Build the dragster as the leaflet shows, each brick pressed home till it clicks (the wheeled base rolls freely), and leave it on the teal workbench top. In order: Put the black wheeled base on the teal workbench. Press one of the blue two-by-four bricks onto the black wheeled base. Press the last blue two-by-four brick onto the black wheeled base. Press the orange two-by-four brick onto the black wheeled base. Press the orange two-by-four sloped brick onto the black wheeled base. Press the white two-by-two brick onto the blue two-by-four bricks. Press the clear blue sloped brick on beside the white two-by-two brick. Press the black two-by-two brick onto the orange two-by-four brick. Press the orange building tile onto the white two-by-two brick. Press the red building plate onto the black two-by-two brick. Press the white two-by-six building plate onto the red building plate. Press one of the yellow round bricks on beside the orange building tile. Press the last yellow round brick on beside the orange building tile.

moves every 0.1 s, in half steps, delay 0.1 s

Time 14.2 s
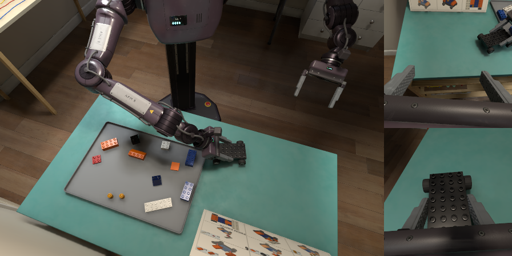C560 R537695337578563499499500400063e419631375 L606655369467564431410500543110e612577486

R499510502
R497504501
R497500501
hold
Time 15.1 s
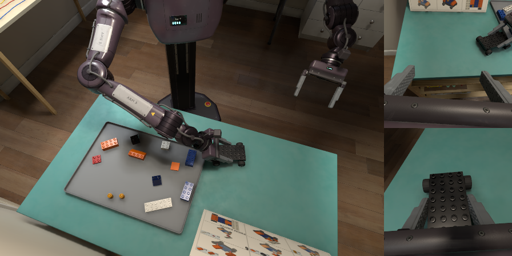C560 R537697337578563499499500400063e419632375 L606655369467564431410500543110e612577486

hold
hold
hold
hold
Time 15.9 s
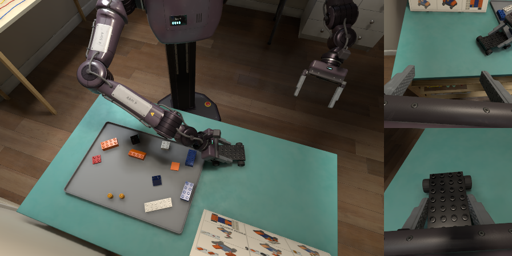C560 R536697337578562499499500400063e419632375 L606655369467564431410500543110e612577486

hold
hold
R499492502
R499482502
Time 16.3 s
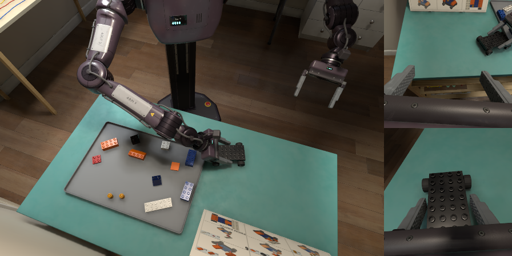C560 R536697337578563499499500400072e419632375 L606655369467564431410500543110e612577486

R499472502
R498466503
R481462500500504500500
R457462496500508500504
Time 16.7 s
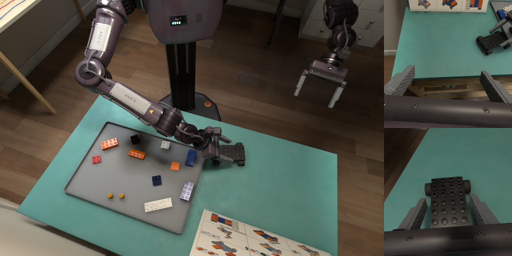C560 R536691337578563499499500400072e416629375 L606655369467564431410500543110e612577486

R433474493500510500500
R417484492500514500500
R408492491500516500500
R408496491500516500500
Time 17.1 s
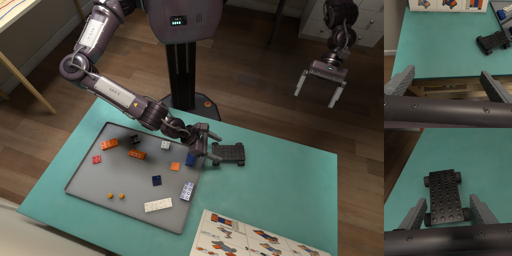C560 R521686335577563491489499401076e401627380 L606655369467564431410500543110e612577486

R416500491500514500500
R422506492500512500500
R439514494500510500500
R463520498
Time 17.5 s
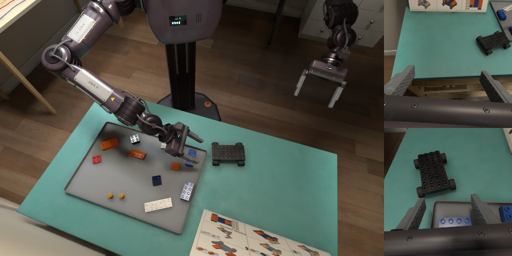C560 R503687333576563483478499402076e389625387 L606655369467564431410500543110e612577486

R484516499498502499500
hold
hold
hold
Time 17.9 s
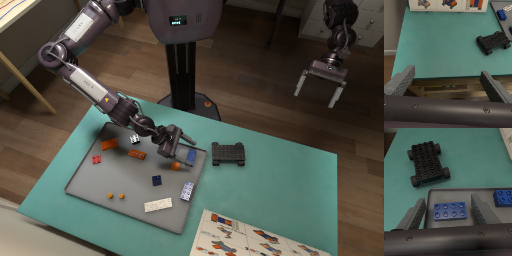C560 R500690332576563481477499403076e388626388 L606655369467564431410500543110e612578486

R500516500503500499494
R500532500
R500538500
R500534500
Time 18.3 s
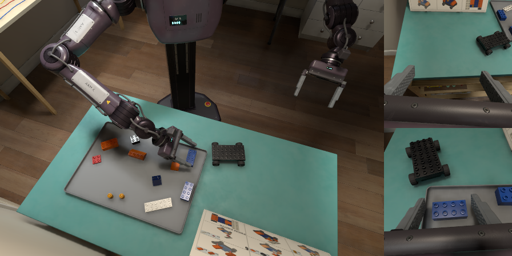C560 R500695332576563482477500403070e390628388 L606655369467564431410500543110e612577486

R499522502
hold
hold
R498498503500500500482
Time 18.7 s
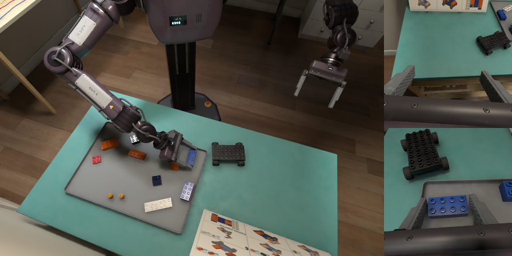C560 R500699332576563482477500403070e390630388 L606655369467564431410500543110e612577486

hold
hold
hold
hold
hold
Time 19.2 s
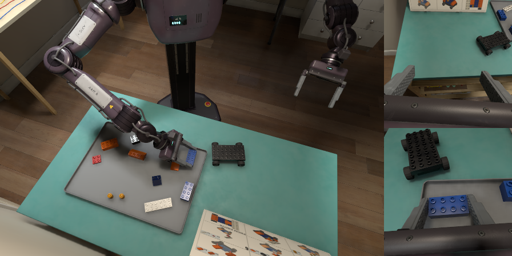C560 R500699332576563482477500403063e390630388 L606655369467564431410500543110e612577486

hold
R497490501
R498478503
R498466503
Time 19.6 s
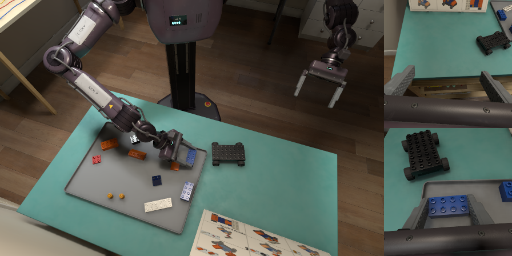C560 R500697332576563482477500403063e390629388 L606655369467564431410500543110e612577486

R499458502500502500500
R507456500500510500500
R518460498500520500500
R527474499500528500500
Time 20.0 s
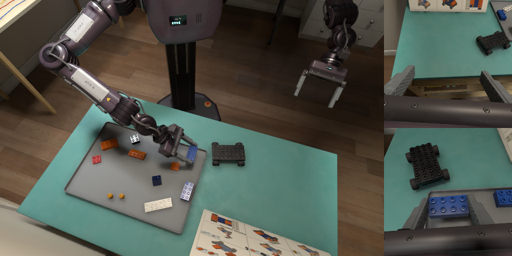C560 R502688332574563476469500405063e388627388 L606655369467564431410500543110e612577486

R532488499500534500500
R532496499500536500500
R530498498498536499500e529516485
R532498499498536499500
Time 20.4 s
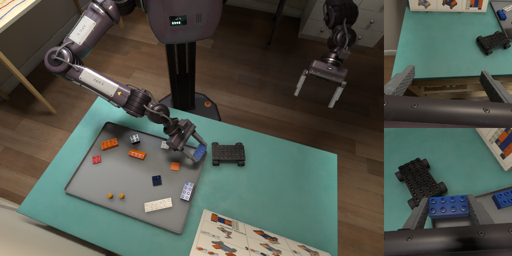C560 R509687331565563458445500416063e393630386 L606655369467564431410500543110e612578486

R530496498500534500500
R531496501500534500500
R529496500500536500500
R529498500500536500500
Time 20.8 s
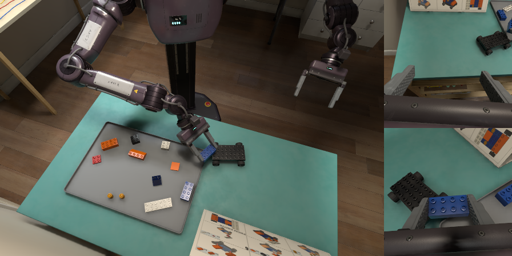C560 R517686331551563442425501434063e403635383 L606655369467564431410500543110e612578486

R529498500500534500500
R528496501500534500500
R528496501500536500500
R528498501499536502500
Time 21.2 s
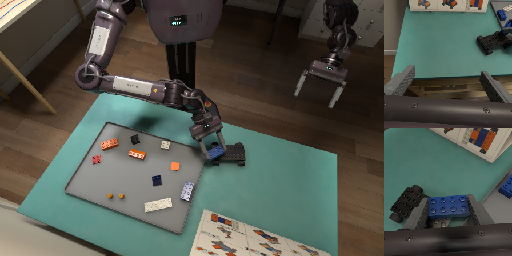C560 R523686331534563430410501457063e417642380 L606655369467564431410500543110e612578486

R528496501497534501500
R527498503498534499500
R526498505500536500500
R526500505500534500500
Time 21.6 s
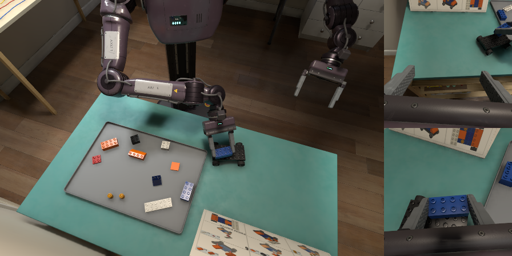C560 R530686331514563424402500483063e433647381 L606655369467564431410500543110e612578486

R524504504500530500500
R517514504500522500500
R509518504500514500500
R502510501
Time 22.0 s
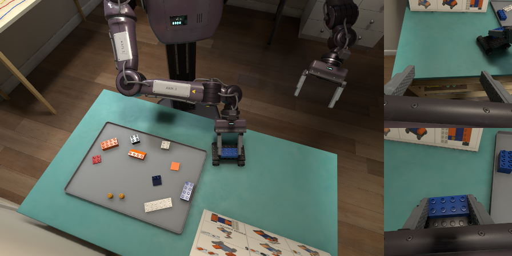C560 R534688331499563422400500500063e445648383 L606655369467564431410500543110e612577486

R499502502
hold
hold
R499502502500502500500
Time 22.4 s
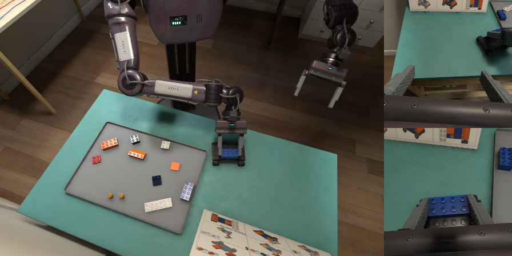C560 R534689331499563422400500501063e445648383 L606655369467564431410500543110e612577486

R499506502
R499508502
R497506501
R497506501
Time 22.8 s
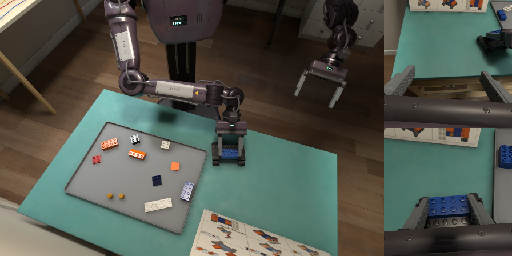C560 R535691331499563422400500502063e446648383 L606655369467564431410500543110e612577486

R494508501
R494518501503500499500
R495526504506500499500
R492536505507500500500
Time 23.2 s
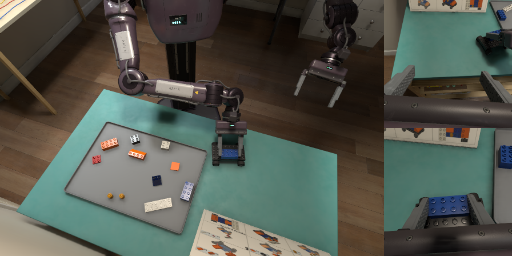C560 R535691331499562422400500502063e446647383 L606655369467564431410500543110e612578486

R492542505510500499500
R491544506
hold
hold
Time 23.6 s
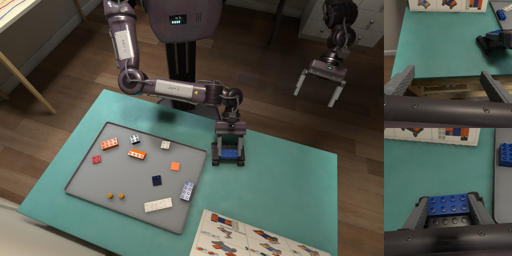C560 R534692332499564423400501502063e446648383 L606655369467564431410500543110e613578486

hold
hold
R494510501502500501500
R497494498499500502500
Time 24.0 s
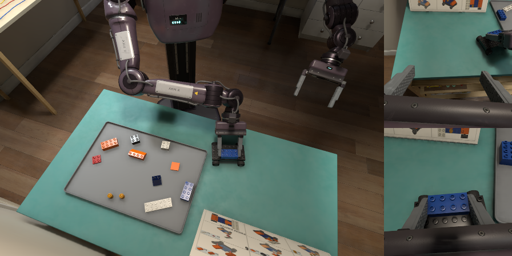C560 R534692332499563423400501502063e446648383 L606655369467564431410500543110e613578486

R499486497
R500482500
R497486505
hold
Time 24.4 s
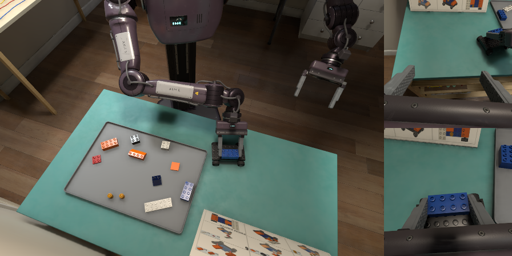C560 R535690331499563423400500502063e446648383 L606655369467564431410500543110e612577487

hold
hold
hold
hold
